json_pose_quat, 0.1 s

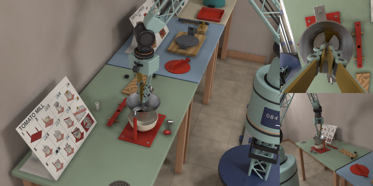R 410 -624 197, 0 -1 -100, -29 -96 1, 8. Base. Camera 1757 -106 1270, -75 -30 -59, -37 93 0
{"arm": {"position": [0.410, -0.624, 0.197], "rotation": [0.004, 0.989, -0.145, -0.001], "gripper": 0.008}, "base": [0.000, 0.000, 0.000]}

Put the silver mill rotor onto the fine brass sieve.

{"arm": {"position": [0.410, -0.624, 0.196], "gripper": 0.036}}
